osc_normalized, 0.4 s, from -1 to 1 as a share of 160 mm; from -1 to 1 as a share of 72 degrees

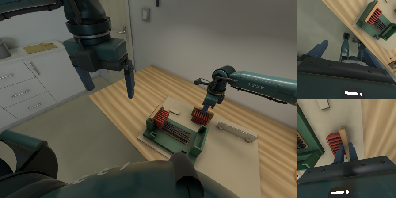R 543 -170 883, 0 0 -100, 95 -32 0, 15. L 305 178 1137, 0 0 -100, 0 -100 0, 110. Base. Camera 109 20 1323, 69 18 -70, 25 -97 0

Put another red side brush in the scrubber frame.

[-0.001, -0.001, 0.098, 0.000, 0.001, -0.022, 1.00, 0.000, 0.000, 0.000, 0.000, 0.000, 0.000, -1.00, 0.000, 0.000, 0.000]
